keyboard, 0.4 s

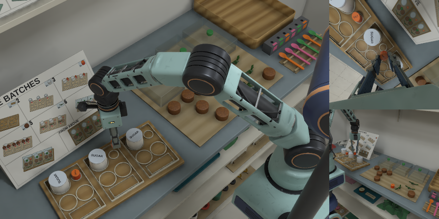R -162 1138 772, 2 100 -1, -21 1 98, 27. Base. Camera 1251, 0 79 62, 100 0 0

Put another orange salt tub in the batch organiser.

> a10 f31 s4 x5
